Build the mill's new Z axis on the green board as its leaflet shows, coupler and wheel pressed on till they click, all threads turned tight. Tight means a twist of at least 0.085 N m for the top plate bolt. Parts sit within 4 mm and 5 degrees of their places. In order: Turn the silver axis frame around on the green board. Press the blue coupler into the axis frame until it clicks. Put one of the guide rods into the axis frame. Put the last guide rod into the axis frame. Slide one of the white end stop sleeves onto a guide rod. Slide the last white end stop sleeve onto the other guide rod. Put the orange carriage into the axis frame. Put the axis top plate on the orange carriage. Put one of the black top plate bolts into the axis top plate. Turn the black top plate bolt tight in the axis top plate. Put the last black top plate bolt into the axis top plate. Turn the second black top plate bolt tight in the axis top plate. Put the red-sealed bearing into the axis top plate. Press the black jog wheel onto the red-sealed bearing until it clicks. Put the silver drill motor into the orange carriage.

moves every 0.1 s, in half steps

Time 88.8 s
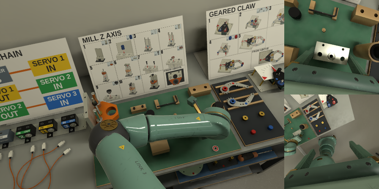C555 R626581323500600499600500503110e684542282 L536674332490591541597500524100e474605293

L442418503500466500500e468440495
L428420503499454501500
L419424503499448501500
L417428503499448501500
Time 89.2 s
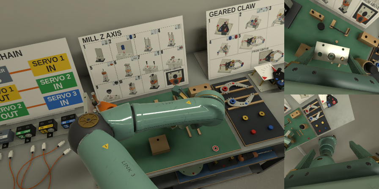C555 R625581323500600499600500503110e684542282 L524659333480591537588500547100e467593291

L415430502499448501500
L412432501499448501500
L411432503500446500500
L411434503501446501500
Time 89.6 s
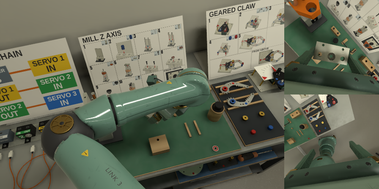C555 R625581322500600499600500503110e684542282 L506645334468591527565500576100e460583285

L411436500500446503500
L409436501499446501500
L409440501500448500500
L407442501500448500500
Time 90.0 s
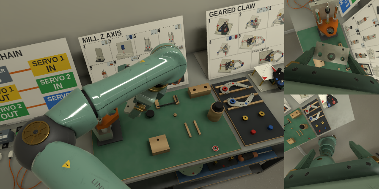C555 R625581323500600499600500503110e684542282 L485631334460591511528500596100e455575279

L407444501499448501500
L407446501499448501500
L407452501500450503500
L408462503501456501500
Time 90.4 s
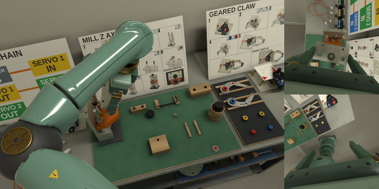C555 R625581323500600499600500503110e684542282 L466620335459591495491501600100e453570275

L424484502501472501500
L443506502501486501500
L470520501
L490524498
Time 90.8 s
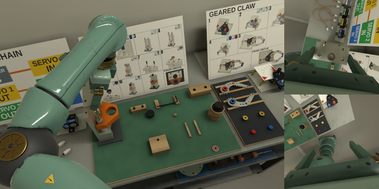C555 R625581322500600499600500503110e684542282 L454620336459591490478501597100e452571273

L500516497
L501506499
hold
hold
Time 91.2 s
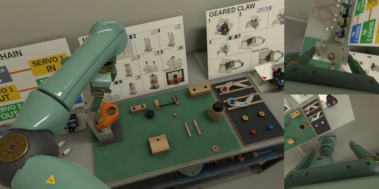C555 R625581322500600499600500503110e684542282 L454623336459591490478500598100e452572273

L492500497
L485502496
L483512494
L487522496500500503500
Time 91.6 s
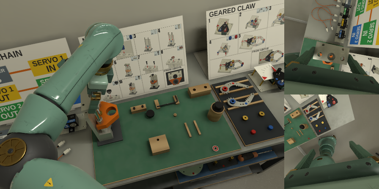C555 R625581322500600499600500503110e684542282 L451625335459591490478500598100e451573272

L493526498
L499524499
L500520497
L499514499
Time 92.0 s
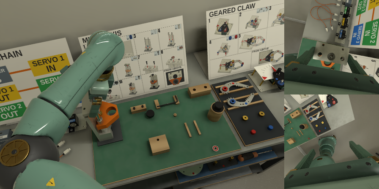C555 R625581322500600499600500503110e684542282 L450630335458590490478500598100e450576272

L499508499
L499506499
L500506500
L500504500
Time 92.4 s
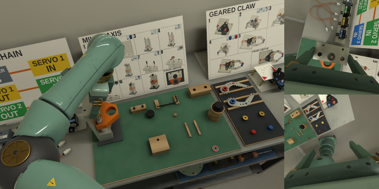C555 R625581322500600499600500503110e684542282 L450632335458590490478500598100e450577272

L501502499
hold
hold
hold
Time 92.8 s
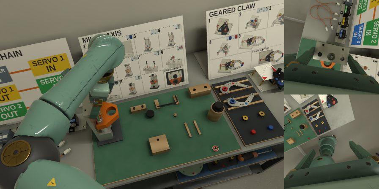C555 R625581322500600499600500503110e684542282 L450632335458590491478500598100e450577272

L499502499499500499510
hold
hold
hold
L503492500
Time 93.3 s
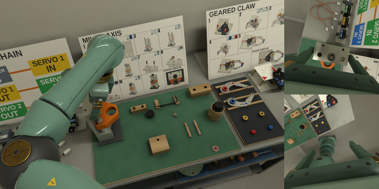C555 R625581322500600499600500503110e684542282 L450632335459590490478501598110e450577272

L508482500
L517466503
L525452506501498499500
L537456512501490496460
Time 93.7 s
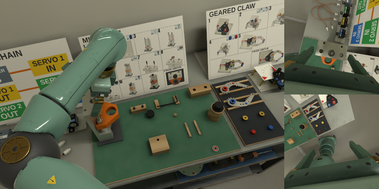C555 R625581322500600499600500503110e684542282 L453626336459591490477500597110e451574273

L546480522503482492460
L556516532506472486460
L562550541507460479460
L562572543510454476466
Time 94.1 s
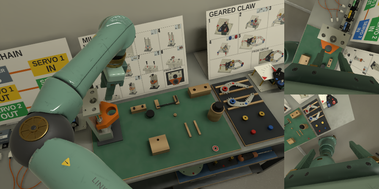C555 R625581322500600499600500503110e684542282 L464628342470595486458500591030e457573281

L559582543514452478500
L555590542519450476500
L547596540520450478500
L536594535520452481500
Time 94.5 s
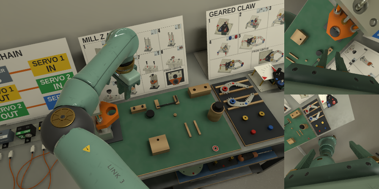C555 R625581322500600499600500503110e684542282 L476647351491599490429501571024e462582287

L528588526519458485500e501538499
L520572517516470490500
L508550509511486495500
L503528503506496497500
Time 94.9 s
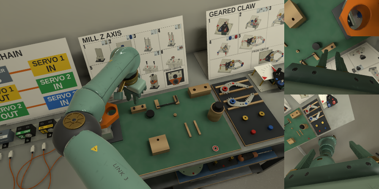C555 R625581322500600499600500503110e684542282 L480661355499600497416501554024e463588288

hold
L500500500
hold
hold
L499508499
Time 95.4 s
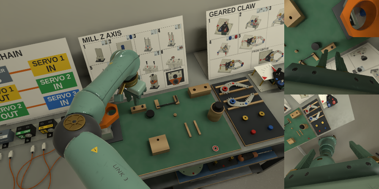C555 R625581322500600499600500503110e684542282 L480663355500600499416501554024e463589288

L497520500
L497534500501498501500
L499544499
L499542499
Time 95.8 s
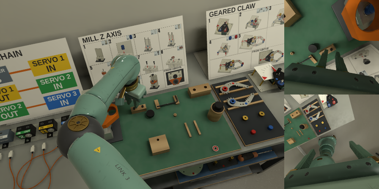C555 R625581322500600499600500503110e684542282 L480670355500600499415500553024e464592288

L501534499
L501522499
L499516499
L499508499
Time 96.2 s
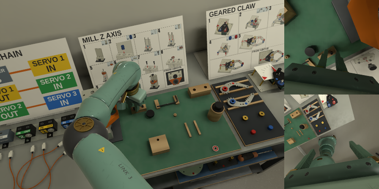C555 R625581322500600499600500503110e684542282 L480676355500600500415500553024e465595289

hold
hold
hold
L500500500500500500476
hold
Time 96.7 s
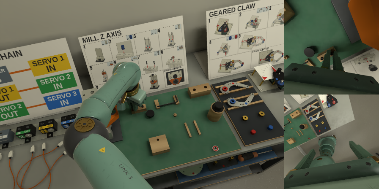C555 R625581322500600499600500503110e684542282 L480676355500600500415500553009e465596289

hold
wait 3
L501486499
L501470499
L499450499501498499500
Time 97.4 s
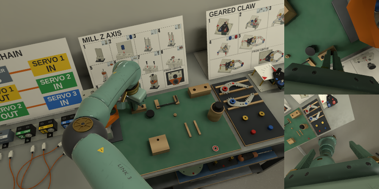C555 R625581323500600499600500503110e684542282 L480673355499600500415500553009e465594289

L496434496500492500500
L492420491500476500500e482454490
L486414488499462499500
L480414483499452499500
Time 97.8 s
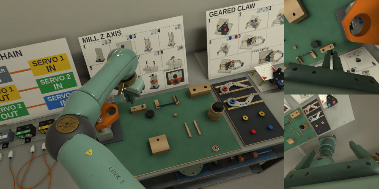C555 R625581322500600499600500503110e684542282 L478658354500600501408500539009e460586285

L476418478497448500500
L474422476497448500500
L471422473497446500500
L468424470500446500500
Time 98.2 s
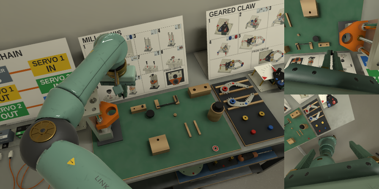C555 R625581323500600499600500503110e684542282 L473642349500600500400500502009e455578279

L467426468500446500500
L462428467499448499500
L461430465497446500500
L460432464497446500500
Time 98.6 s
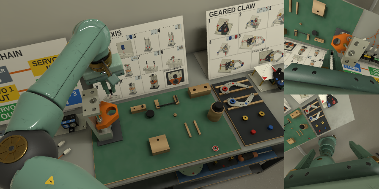C555 R625581322500600499600500503110e684542282 L465627342500600500406500465009e451572272

L457434461497448500500
L453438457500448500500
L450446454500446500500
L448464453497450500500
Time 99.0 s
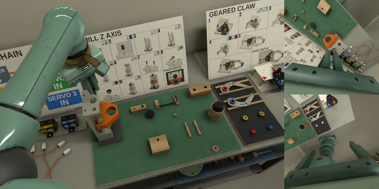C555 R625581322500600499600500503110e684542282 L456614334500600500426501432009e447568263

L450484454497456500500
L461518465499466501500
L476546478500478500500
L490550490500488500500
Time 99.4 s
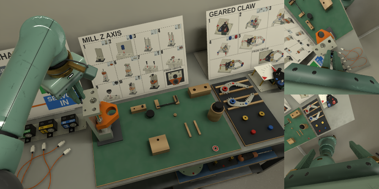C555 R625581322500600499600500503110e684542282 L448617327500600499445500416009e444571256

L496538496
L499518499
hold
hold
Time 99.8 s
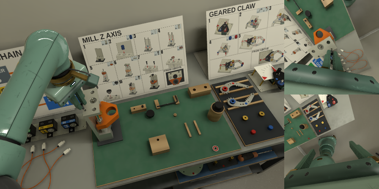C555 R625581322500600499600500503110e684542282 L447622327500600500447500415009e443573255

L501504499
L501508499
L501510499
L501510499
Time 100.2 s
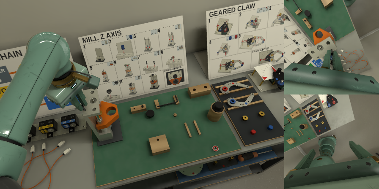C555 R625581322500600499600500503110e684542282 L447624326500600500447500415009e443573255

L501508499
L500506500
hold
hold
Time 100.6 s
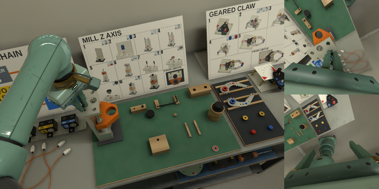C555 R625581322500600499600500503110e684542282 L447625327500600500447500415009e443574255

L501500499501500501500
Le501492499
hold
hold
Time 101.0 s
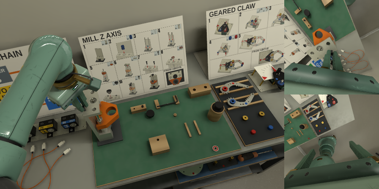C555 R625581322500600499600500503110e684542282 L447625327500600500447500415009e443573254

hold
L500502500
L500508497
L500512497
L501512499
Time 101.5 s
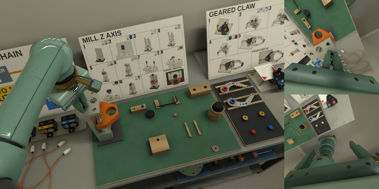C555 R625581322500600499600500503110e684542282 L447627326500600500447500415009e443573254

L500510500
L500508500
hold
hold
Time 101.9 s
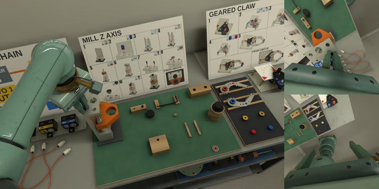C555 R625581322500600499600500503110e684542282 L447628326500600500447500415009e443574254

hold
L500504500500546500500
L500504500500592500500
L500504500500614500500
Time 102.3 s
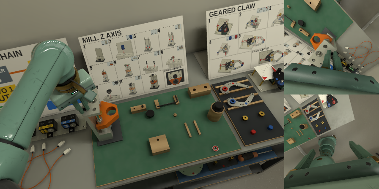C555 R625581322500600499600500503110e684542282 L447628326500600500417500444009e443574254

L500504500500614500500
L500504500500614500500
L500504500500616500500
L500504500500616500500
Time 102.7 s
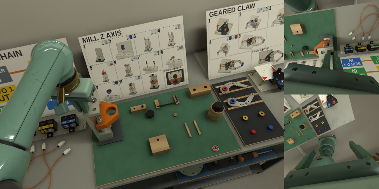C555 R625581322500600499600500503110e684542282 L447628326500600500403500523009e443576254

L501504501500616500500e499502501
L503504500500616500500
L503504500501616501500
L503504500500616500500
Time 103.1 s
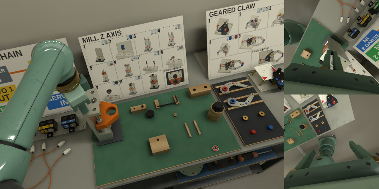C555 R625581322500600499600500503110e684542282 L447628326500600500442500582009e443577254

L503504500500616500500
L503504500500614500500
L503504500500616500500e499502501
L503504500500616500500
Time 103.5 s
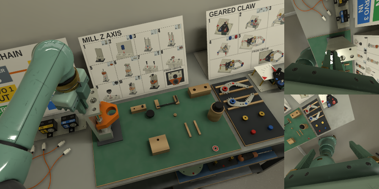C555 R625581322500600499600500503110e684542282 L447628326499600500531500595009e443578255

L503504500500616500500
L503504500500616500500
L501504499500616500500
L501504499500616500500
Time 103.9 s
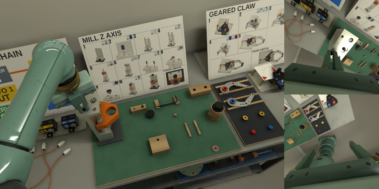C555 R625581322500600499600500503110e684542282 L447628326499600500591501541009e442579255

L501504499499614499500e500500503
L501504499499614499500
L501504499500610500500
L501504499500586500500
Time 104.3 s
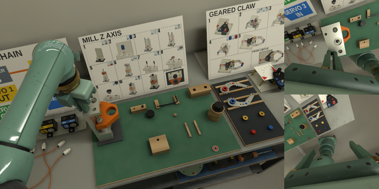C555 R625581322500600499600500503110e684542282 L447628326499600500593501464009e443580255

L501504499500554500500
L501504499499526499500
L501504499499510499500
hold
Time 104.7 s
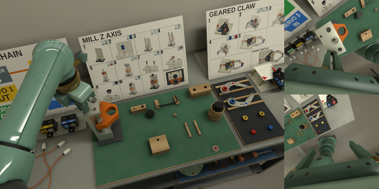C555 R625581322500600499600500503110e684542282 L447628326500600500586500449009e443580255

hold
L501504499500500500510
hold
hold
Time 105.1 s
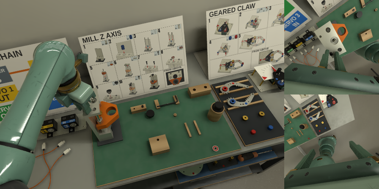C555 R625581322500600499600500503110e684542282 L447629327499600500586500448019e442581255

hold
L500498497500492500500
L499498499500456500500
L500498500500418500500
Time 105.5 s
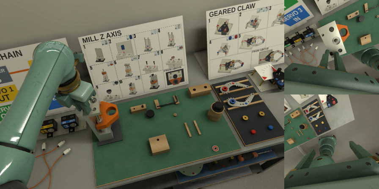C555 R625581322500600499600500503110e684542282 L447628326500600500595500467019e442580255

L500498500500396500500
L501500499500392500500
L501498499500392500500e499490499
L500498500500392500500
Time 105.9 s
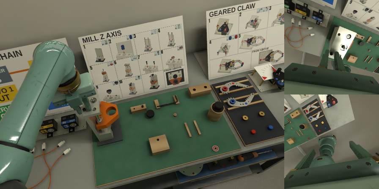C555 R625581322500600499600500503110e684542282 L447628326500600500590500543019e442579255

L500498500500392500500
L500500500500392500500
L501500499500392500500
L500498497500392500500
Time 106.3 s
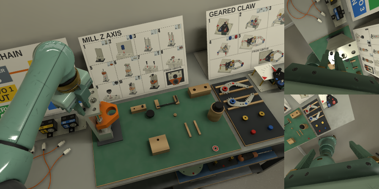C555 R625581322500600499600500503110e684542282 L448629326500600500533500594019e443579255

L500498497500392500500
L500500500500392500500e500490500
L500500500500390500500
L500498500500392500500
